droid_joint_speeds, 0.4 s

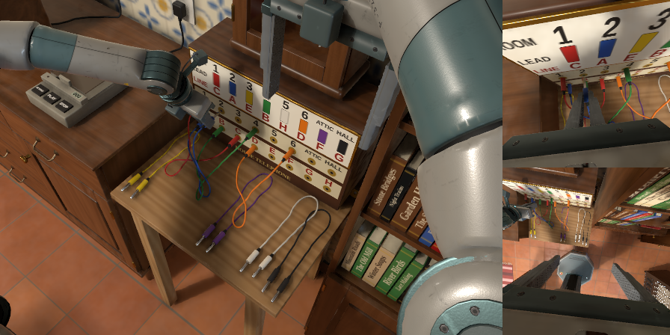R joints 143 13 -104 66 -42 110 -128, 529 -60 550, 0 0 -100, 6 -100 0, 128. L joints 113 50 -117 107 -104 63 64, 698 319 137, 45 2 -89, 6 -100 0, 11. Torso joints 523. Base. Camera 183 -230 917, 48 37 -79, 64 -77 3

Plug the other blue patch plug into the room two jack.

[0.00, 0.00, 0.00, 0.00, 0.00, 0.00, 0.00, 0.00, -0.05, -0.08, 0.03, -0.20, 0.06, -0.03, -0.12, 1.00, 0.000, 0.000, 0.000, 0.000]
